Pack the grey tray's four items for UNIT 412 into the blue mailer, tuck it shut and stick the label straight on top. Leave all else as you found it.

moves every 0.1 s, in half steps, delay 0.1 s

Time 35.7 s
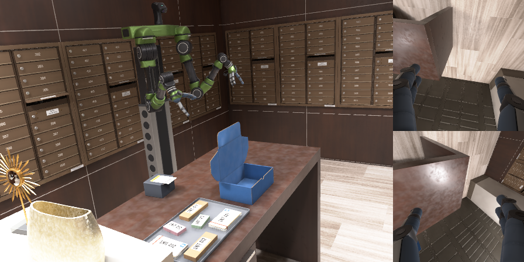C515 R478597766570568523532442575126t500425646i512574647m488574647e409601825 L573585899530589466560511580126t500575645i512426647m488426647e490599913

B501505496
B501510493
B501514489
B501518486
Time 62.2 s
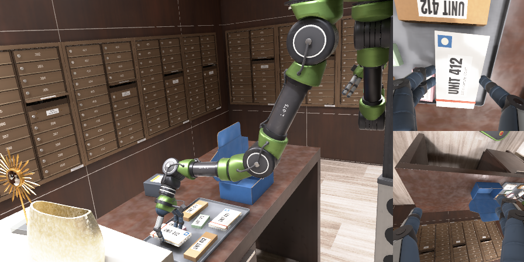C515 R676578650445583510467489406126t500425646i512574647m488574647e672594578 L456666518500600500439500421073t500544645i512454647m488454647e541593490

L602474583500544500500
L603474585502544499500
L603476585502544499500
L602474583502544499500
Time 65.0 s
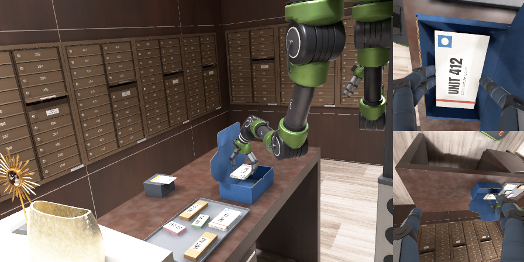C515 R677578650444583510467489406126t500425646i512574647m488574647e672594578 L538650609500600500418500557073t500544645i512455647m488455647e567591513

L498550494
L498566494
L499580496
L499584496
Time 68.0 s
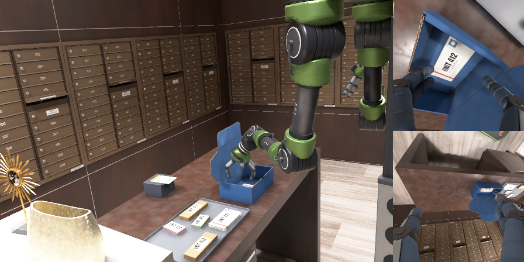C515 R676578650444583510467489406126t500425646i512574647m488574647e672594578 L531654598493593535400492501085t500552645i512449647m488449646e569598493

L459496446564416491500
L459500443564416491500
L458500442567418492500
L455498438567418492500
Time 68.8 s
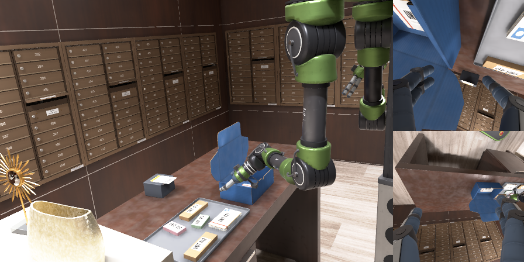C515 R677578650444583510467489406126t500425646i512574647m488574647e672594578 L516652581449556566440531427085t500552645i512449647m488449646e573601475

L458506439566416490500
L458504439566416490500
L459502440566416490500
L462504441566418490500
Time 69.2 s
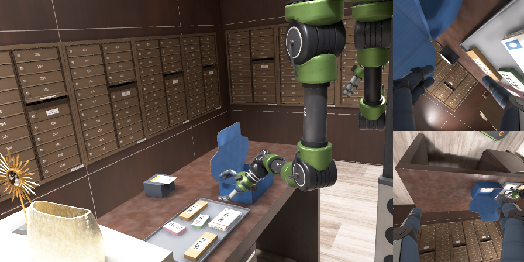C515 R677578651444583510467489406126t500425646i512574647m488574647e672594578 L508653570420534549485567428085t500552645i512449647m488449646e573601474

L464506440566416490500
L465508441564416489500
L465506441564416489500
L465506441563416490500
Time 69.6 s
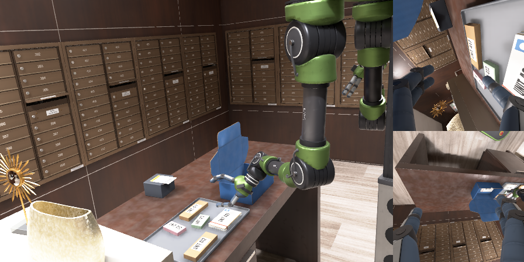C515 R677578650444583510467489406126t500425646i512574647m488574647e672594578 L501654559405527516519590460085t500552645i512449647m488449646e572601477

L467504440563414490500
L468506441561414488500
L472508441561414488500
L471508439561414488500
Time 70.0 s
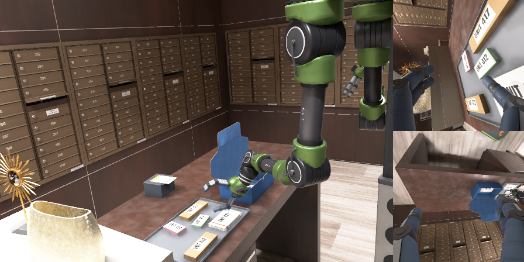C515 R677578651444583510467489406126t500425646i512574647m488574647e672594578 L496656549408534479533594508085t500552645i512449647m488449646e571600480

L471506439561414488500
L471506439561416488500
L473506438561416488500
L474508437561416488500
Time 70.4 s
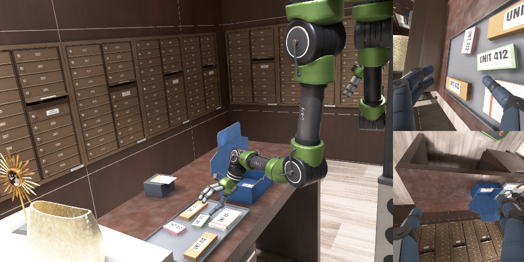C515 R677578651444583510467489406126t500425646i512574647m488574647e672594578 L492657540426550455526582550085t500552645i512449647m488449646e569600481

L476508435561414488500
L477508434561416488500
L478508431561416488500
L478508431563416490500
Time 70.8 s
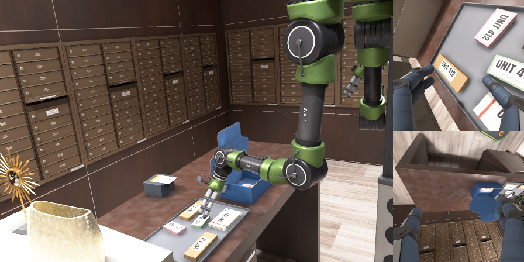C515 R676578650444583510467489406126t500425646i512574647m488574647e672594578 L488659529456573448496556582085t500552645i512449647m488449646e569600478

L481506432563416490500
L481506432563416490500
L484508429563416490500
L484508429561418491500
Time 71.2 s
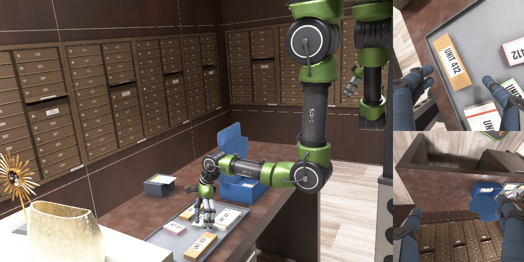C515 R677578650444583510467489406126t500425646i512574647m488574647e672594578 L485661518485592465455525586085t500552645i512449647m488449646e572601473

L486506433558422491500
L486500445548436494500
L491498459535452496500
L495496476520472500500
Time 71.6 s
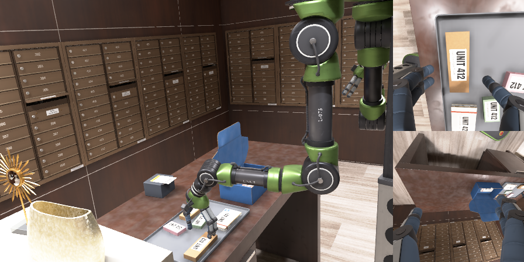C515 R677578650444583510467489406126t500425646i512574647m488574647e672594578 L483662508500600494422504563085t500552645i512449647m488449646e578601471

hold
L499500496
hold
hold
L499506498t500495500i500503499m500505500
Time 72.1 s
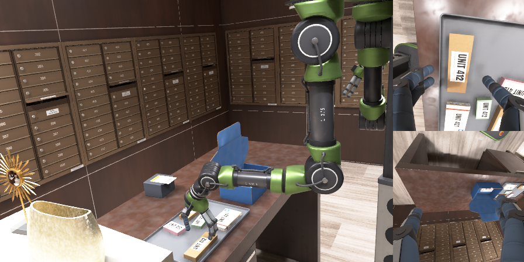C515 R676578650444583510467489406126t500425646i512574647m488574647e672594578 L483662506500600500417500556085t500552645i512449647m488449646e580600470

L499514498t500487500i500511499m500513500
L499522498i500511500
L499526498t500497500i500502500m500502500
L500530500t500493500i500506500m500505500
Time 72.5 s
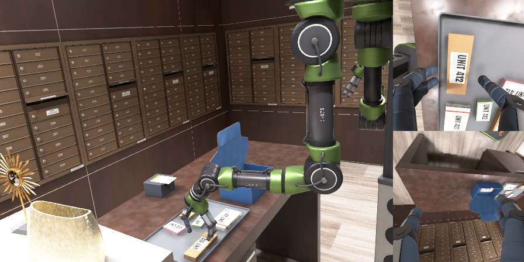C515 R676578650444583510467489406126t500425646i512574647m488574647e672594578 L482664506500600500417500556064t500541645i512459646m488460646e579601471

L498532501t500499500i500501500m500501500
L500536500t500494500i500505500m500505500
L499538498t500501500i500502500m500501500
L500536497t500501500i500502500
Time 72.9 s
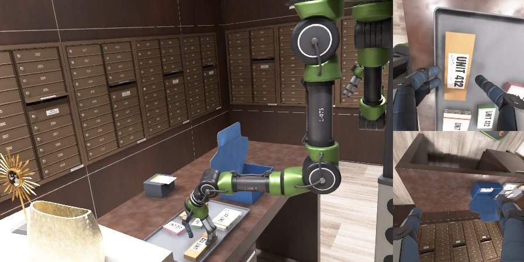C515 R676578650444583510467489406126t500425646i512574647m488574647e672594578 L482669507500600500417500556060t500538645i512461646m488462646e578601471

L500530497
L500518497
hold
hold
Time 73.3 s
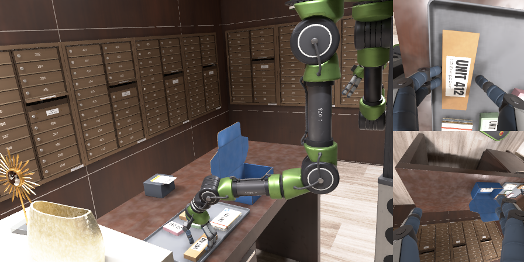C515 R676578650444583510467489406126t500425646i512574647m488574647e672594578 L482675507500600500417500556059t500539645i512462647m488462646e577601471

hold
L500502497t500495500i500505500m500505500
L500504497
Lt500495500i500505500
Lt500495500i500505500m500505500
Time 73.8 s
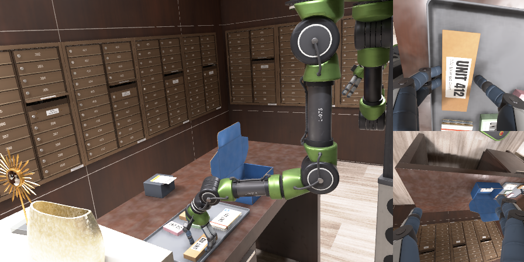C515 R676578650444583510467489406126t500425646i512574647m488574647e672594578 L482675507500600500417500556053t500535645i512465647m488465646e577601471

Lt500495500i500505500m500505500
L499498498t500499500i500501500m500500501
L502490499t500495499i500504499m500503500
L502478499t500489497i500508498m500507498
L503462500499504498500t500486497i500510498m500510498
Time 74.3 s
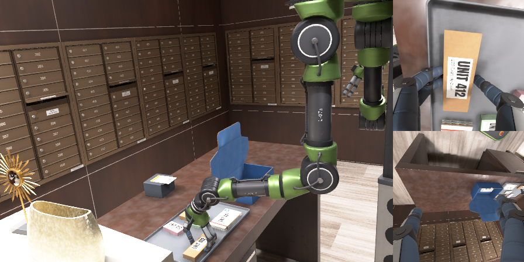C515 R676578650444583510467489406126t500425646i512574647m488574647e672594578 L482675507500600500417500556049t500533646i512467647m488467647e577601471

L502450503499512498500i500510498m500510498
L508456514496532495500i500511498m500511498
L515468526495554494500
L518482539492578493500
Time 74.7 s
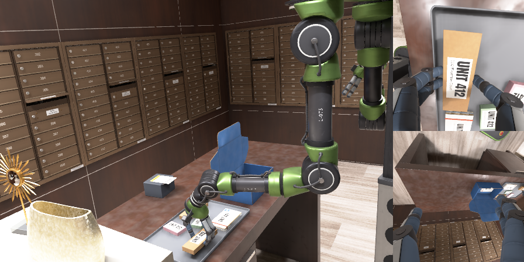C515 R676578650444583510467489406126t500425646i512574647m488574647e672594578 L483669508501600499421501562046t500531645i512468646m488468646e577601471

L518488549496594495500
L517492555498602497500
L517494558502606499500
L518496554500606500500
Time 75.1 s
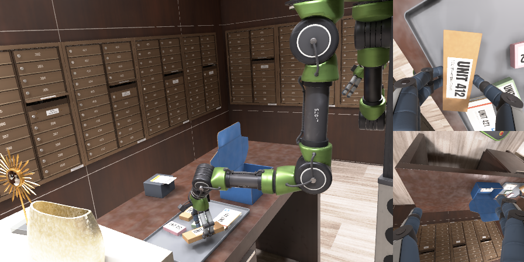C515 R676578650444583510467489406126t500425646i512574647m488574647e672594578 L486666515502600494461506592046t500532645i512468646m488468646e572601473

L520496550500606500500
L520496550501604502500
L522496551504604502500
L520496550504604505500
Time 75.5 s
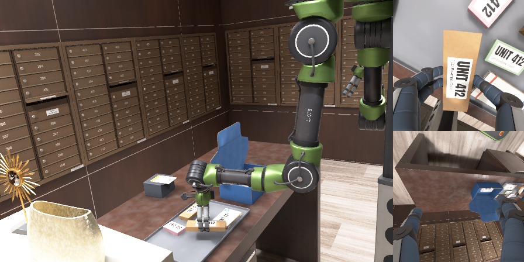C515 R676578650444583510467489406126t500425646i512574647m488574647e672594578 L489666525498600493522507597046t500532645i512468646m488468646e565600476

L520496550502606506500
L521496547502606509500
L522496549500604510500
L525498549500604510500
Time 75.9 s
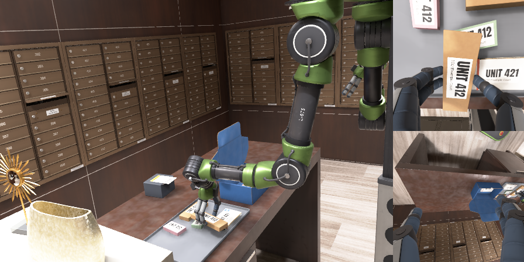C515 R676578650444583510467489406126t500425646i512574647m488574647e672594578 L492665534491600498575508566046t500532645i512468646m488468646e559599481

L528496549500604513500
L526498548502602516500
L526498548503602520500
L528500547503602523500
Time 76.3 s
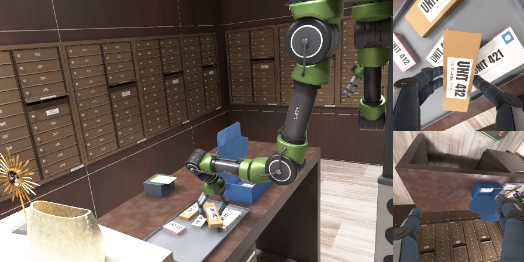C515 R676578650445583510467489406126t500425646i512574647m488574647e672594578 L496665543484599506598515511046t500532645i512468646m488468646e556598485

L530498545503602523500
L531496544501602522500
L534492544499602518500
L534488544495604516500
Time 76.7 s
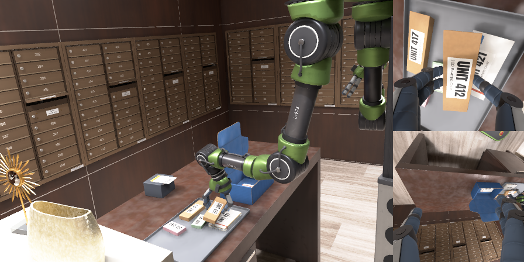C515 R677578650444583510467489406126t500425646i512574647m488574647e672594578 L501665551478596519584528454046t500532645i512468646m488468646e559598487

L534486544491604514500
L534482542487604513500
L538482539484604509500
L540476540480604507500
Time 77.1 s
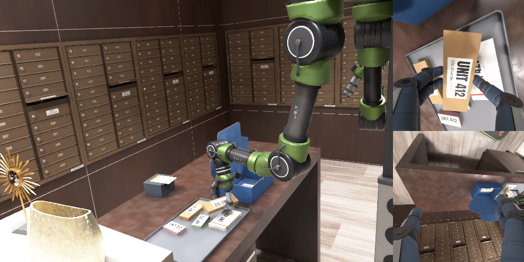C515 R676578651444583510467489406126t500425646i512574647m488574647e672594578 L508663560485595526532530410046t500532645i512468646m488468646e561598491

L543472543482604506500
L546468548481602505500
L547464552481602505500
L548462556480602503500
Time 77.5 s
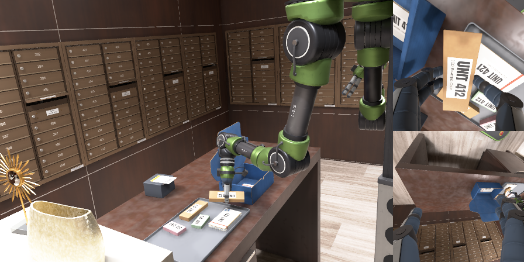C515 R677578651444583510467489406126t500425646i512574647m488574647e672594578 L514659567495597522480521404046t500532645i512468646m488468646e561597495

L547462558480604503500
L546468563485604504500
L545474569488604504500
L546480573491604504500
